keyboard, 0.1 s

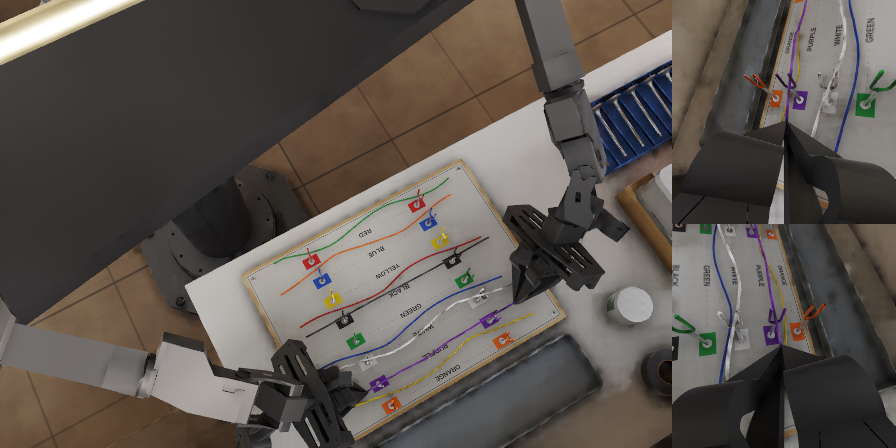R 21 846 29, 65 76 3, 45 -35 -82, 0. L 246 841 160, -23 76 -61, -41 50 77, 0. Camera 1692, -1 95 30, 100 1 0

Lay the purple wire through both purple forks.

L> x1
